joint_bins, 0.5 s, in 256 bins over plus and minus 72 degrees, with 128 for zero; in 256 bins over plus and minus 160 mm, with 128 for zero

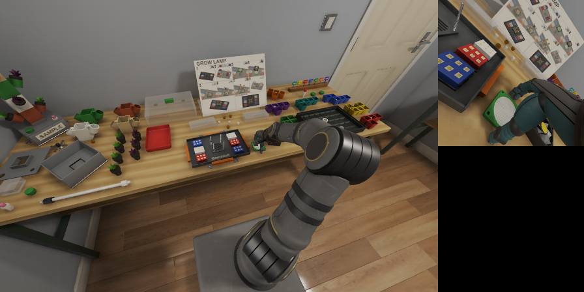R joints 66 26 39 113 -3 11 -24, 490 -197 11, 2 -1 -100, 99 -14 2, 75, tips 12 -4 104, 18 83 106, 4 83 105. Torso joints 453. Base. Camera 15 137 604, 65 -18 -74, -26 -96 0

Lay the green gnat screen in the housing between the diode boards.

129 128 128 128 129 129 128 152 128 140 128 127 116 128 128 118 128 128 128 128 128
